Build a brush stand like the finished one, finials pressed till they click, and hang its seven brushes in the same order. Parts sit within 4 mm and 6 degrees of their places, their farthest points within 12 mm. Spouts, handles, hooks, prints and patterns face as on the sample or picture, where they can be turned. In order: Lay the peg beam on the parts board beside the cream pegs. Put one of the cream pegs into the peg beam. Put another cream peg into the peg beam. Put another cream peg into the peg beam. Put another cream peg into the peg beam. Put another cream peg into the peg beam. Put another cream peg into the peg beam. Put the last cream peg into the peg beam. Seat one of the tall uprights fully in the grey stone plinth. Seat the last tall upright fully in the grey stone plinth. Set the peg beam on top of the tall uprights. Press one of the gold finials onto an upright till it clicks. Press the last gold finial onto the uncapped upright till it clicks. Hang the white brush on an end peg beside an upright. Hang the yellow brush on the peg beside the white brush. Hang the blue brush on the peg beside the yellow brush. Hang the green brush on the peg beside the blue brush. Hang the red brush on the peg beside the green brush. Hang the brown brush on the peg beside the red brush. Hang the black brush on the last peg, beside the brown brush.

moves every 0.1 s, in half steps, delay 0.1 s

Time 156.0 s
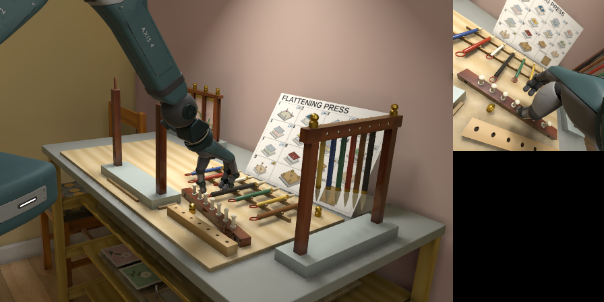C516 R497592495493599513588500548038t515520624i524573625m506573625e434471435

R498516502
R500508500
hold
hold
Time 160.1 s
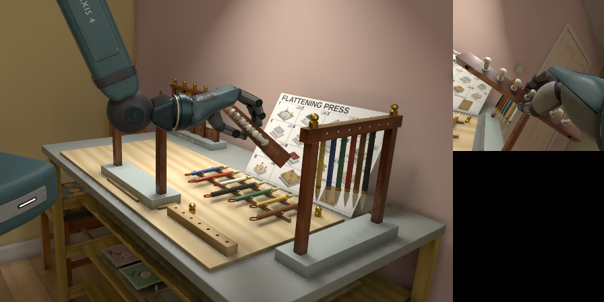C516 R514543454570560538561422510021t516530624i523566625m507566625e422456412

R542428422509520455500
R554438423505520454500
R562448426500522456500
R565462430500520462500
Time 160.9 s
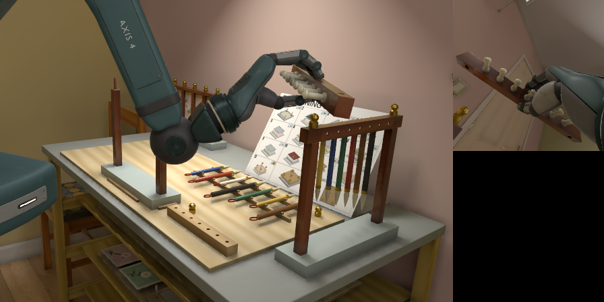C516 R536520425598511518512401497021t516529624i523566625m507566625e439465406

R514496485500504496500
R507498493500502498500
R502500496
R500500498
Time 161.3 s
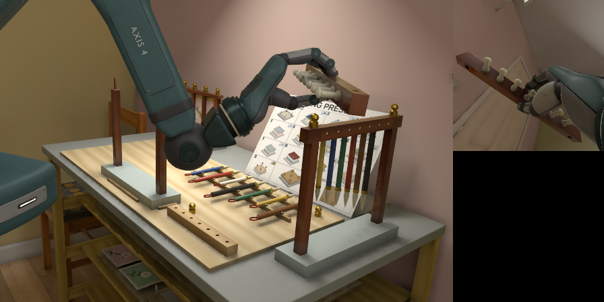C516 R539519422599507515507400498021t516529624i523566625m507566625e442467405

hold
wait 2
B500500502
B500500513
B500500531
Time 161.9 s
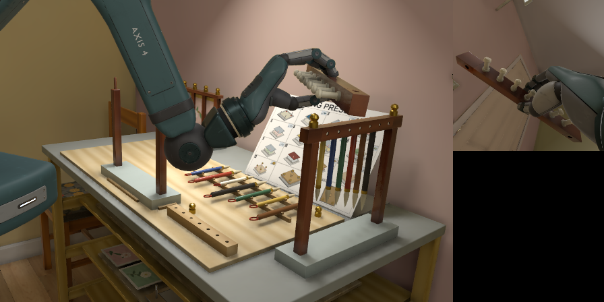C516 R539519422599507515507400498021t516529624i523566625m507566625e442467405

R498498504 B500500547
B500500553
B500500547
R500500498 B500500532
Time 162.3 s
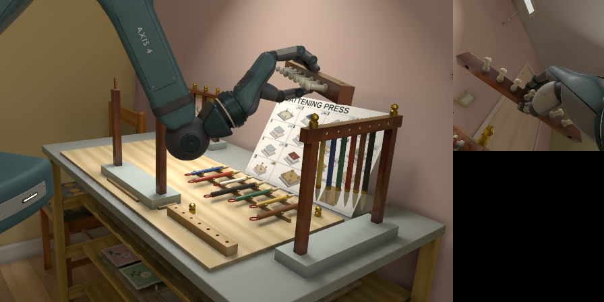C516 R535519444596507528508400499021t516529624i523566625m507566625e441467413

hold
R500500496 B497500503
B495500502
R498498500
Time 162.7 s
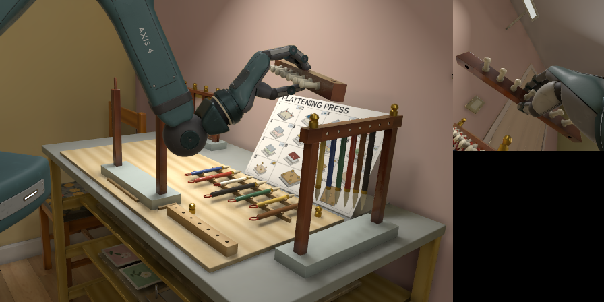C516 R534519450595507532508400499021t516529624i523566625m507566625e441467417

hold
B500500501
hold
B499500501
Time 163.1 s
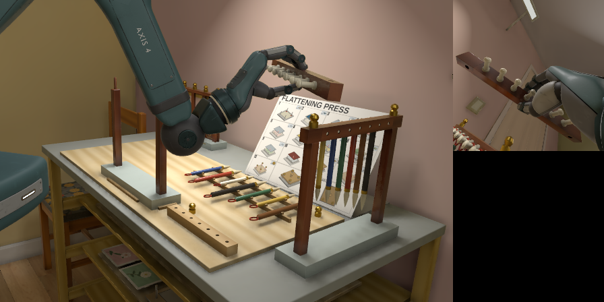C516 R533519451594507532508400499021t516529624i523566625m507566625e440467417

B498500501
B497500502
B497500503
B497500503
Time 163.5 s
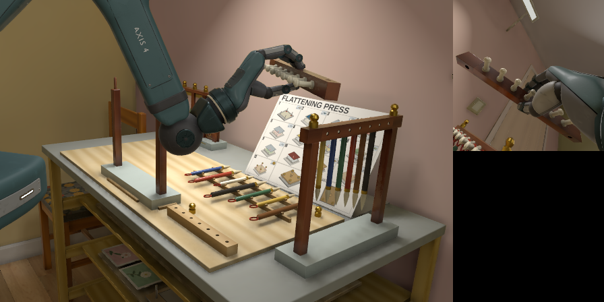C516 R531519452594507533508400499021t516529624i523566625m507566625e439467418

B497500503
B497500503
B497500504
B496500504
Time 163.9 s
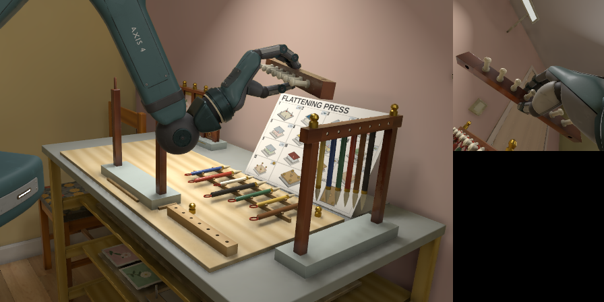C516 R530519453594507533508400499021t516529624i523566625m507566625e438467419

B496500504
B495500504
B495500505
B495500505
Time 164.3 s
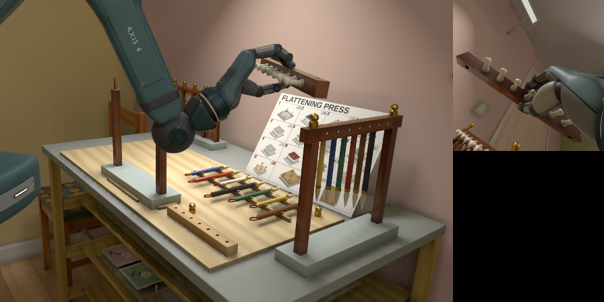C516 R528519456594507535508400499021t516529624i523566625m507566625e436467420

B495500505
B495500505
B495500506
B495500506
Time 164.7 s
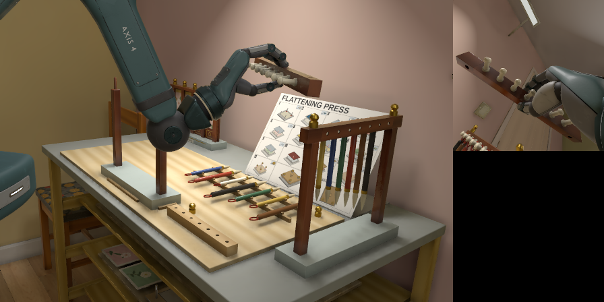C516 R525519458593507536508400499021t516529624i523566625m507566625e433467421

B494500505
B494500505
B494500506
B494500506
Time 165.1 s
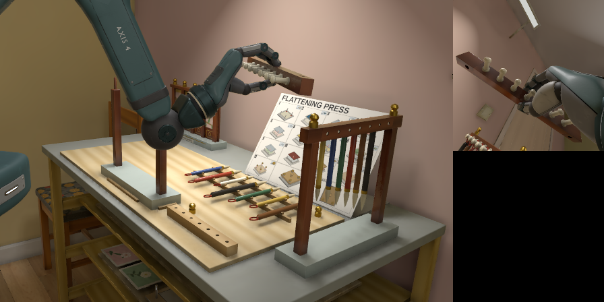C516 R521519461592507537508400499021t516529624i523566625m507566625e431467422

B494500505
B494500505
B495500506
B495500506
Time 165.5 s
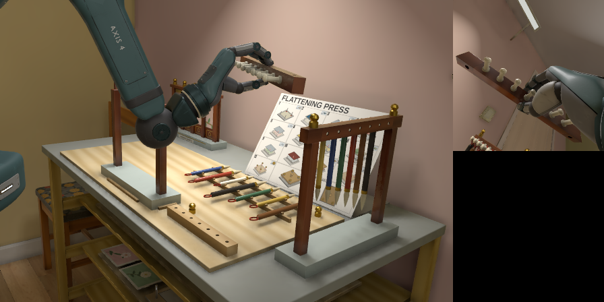C516 R518519464592507539508400499021t516529624i523566625m507566625e428467424

B495500505
B494500505
B495500505
B495500505
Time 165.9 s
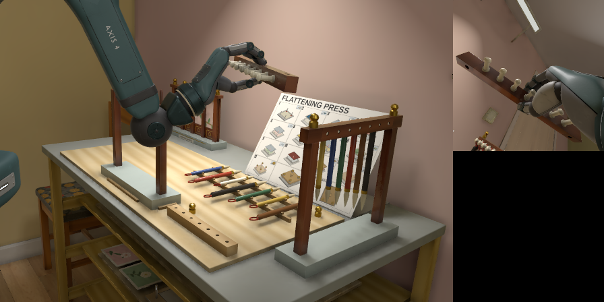C516 R515519467591507540508400500021t516529624i523566625m507566625e426467425

B495500504
B495500504
Rt501526490i499488496m498487495 B496500504
B497500504
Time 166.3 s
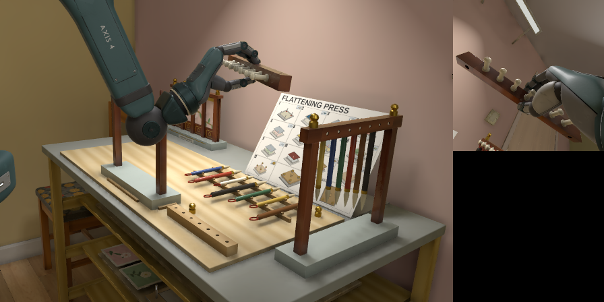C516 R512519469591507541508400500021t516529624i523566625m507566625e424467426

B497500503
B497500503
B497500503
B497500503
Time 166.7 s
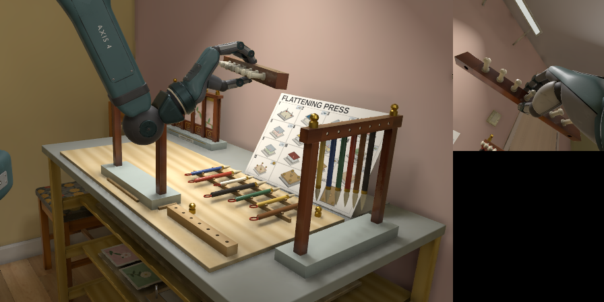C516 R511519471590507542508400500021t515529624i524565625m506566625e422467427

hold
B498500502
hold
hold
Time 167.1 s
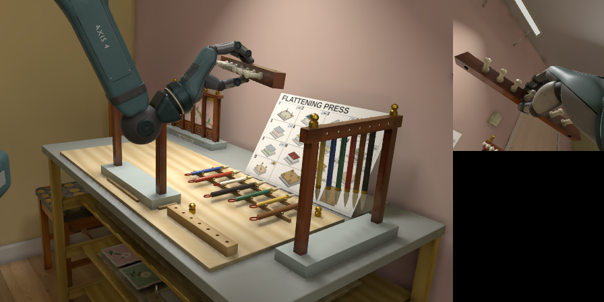C516 R509519472590507543508400500021t515529624i524565625m506566625e421467428

B499500500
hold
B494500506
B482500517
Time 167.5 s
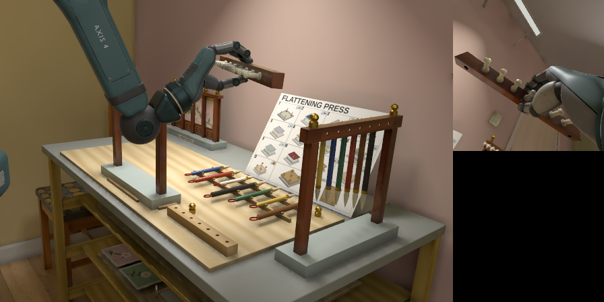C516 R509519472590507543508400500021t515529624i524565625m506566625e421467428

B467499532
R492494503 B454498546
R492496503t503527490 B445497555
B439497559
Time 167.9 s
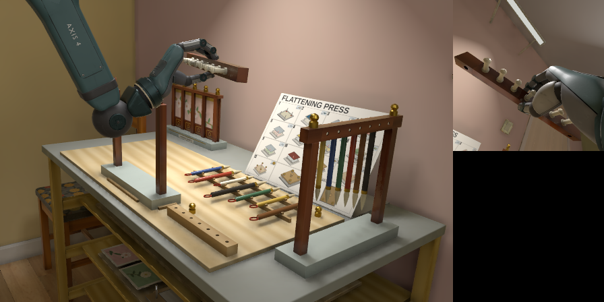C516 R487519488585507552508400501021t515529624i524565625m506566625e407467434

B437497559
B440497557
B447497551
B459498540
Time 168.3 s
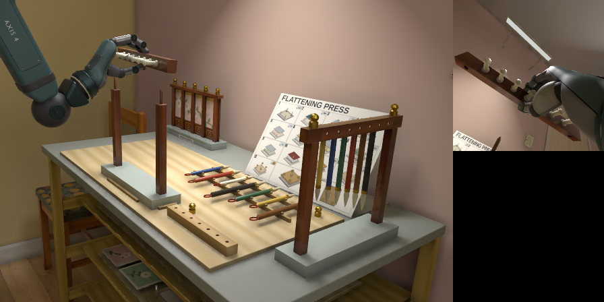C516 R446519510575507566507400502021t515529624i524565625m506566625e377467443

B472499525
R506500499 B487499511
R508502499
hold
